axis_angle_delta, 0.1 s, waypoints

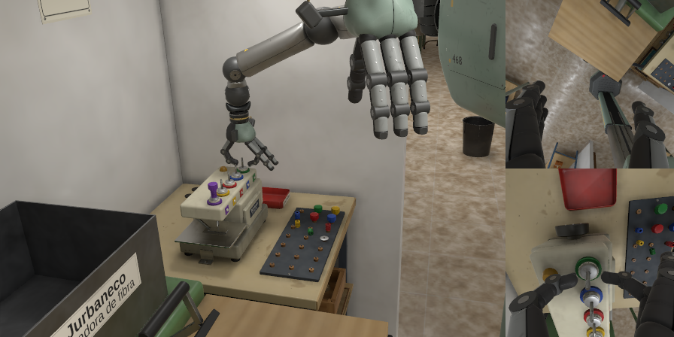R 506 -638 193, 0 0 -100, -87 48 0, 31, tips 0 -26 129, 23 100 131, 0 23 131, -23 101 131. L 443 300 624, 0 0 -100, 0 -100 0, 126, tips 0 76 145, 23 -74 147, 0 -74 147, -23 -74 147. Base. Camera 678 895 803, -12 -92 -37, -99 16 -7

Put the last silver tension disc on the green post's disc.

right position: -0.1 0.1 3.0; rotation: -0.15 0.96 -0.24 0.4; gripper: 3.1; thumb: 0.0 0.1 0.0; index: 0.0 0.3 -0.2; middle: 0.0 0.0 0.0; ring: 0.0 0.2 -0.2
left position: 0.0 0.0 0.0; rotation: -0.61 -0.79 -0.02 0.1
base: 0.0 0.0 0.0
